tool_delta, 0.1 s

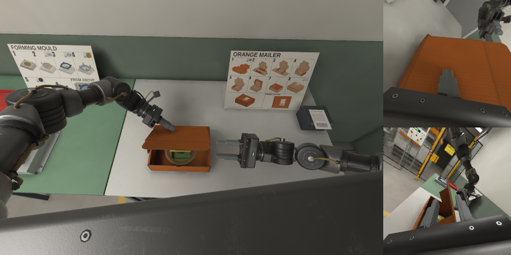R 96 546 226, -100 2 6, 2 -75 66, 38. L -82 635 361, 81 48 -34, -4 -54 -84, 0. Base. Head -7 60. Camera 791, 0 87 50, 100 0 0

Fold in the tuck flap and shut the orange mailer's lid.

R502504521500500502486 L500500500500500500502 B500500500 E499500
